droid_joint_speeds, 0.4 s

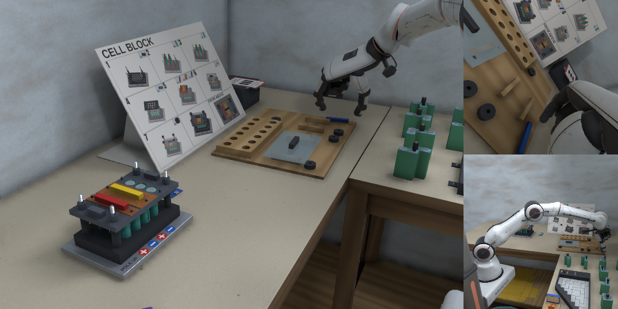R joints 58 49 58 26 56 -114, 574 -635 50, 9 -34 -94, 98 21 1, 50, tips 21 17 176, 21 115 177, 9 62 105, -14 57 93, -30 55 85. Torso joints 395. Base. Camera 173 497 469, 51 -74 -44, -83 -56 0

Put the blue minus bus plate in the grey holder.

[-0.05, -0.07, 0.02, -0.20, -0.16, 0.69, 0.79, 0.003, 0.024, -0.041, 0.008, -0.043, -0.041, 0.000, 0.000, 0.000, 0.000, 0.000, 0.000, 0.000, 0.000, 0.000, 0.000, 0.000, 0.000, 0.000]
